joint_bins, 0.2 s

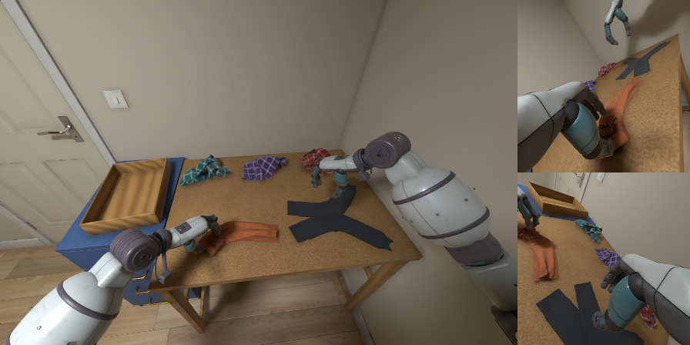R joints 36 47 -12 115 60 -79 -5, 634 -303 994, 0 0 -100, 82 57 0, 55, tips 21 20 153, 30 96 155, 6 96 154. L joints 16 42 -20 124 48 -48 -11, 547 135 866, 22 -22 -95, -67 67 -31, 56, tips 21 -20 153, 30 -97 155, 6 -97 154. Torso joints 523. Base. Head -6 41. Camera 166 -8 1506, 75 -8 -66, -10 -99 0

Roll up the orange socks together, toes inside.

128 128 128 128 128 128 128 119 128 128 128 128 128 128 128 128 128 118 130 130 124 134 151 116 120 128 128 128 128 128 128 128 128 128 128 128 128 128 128 128
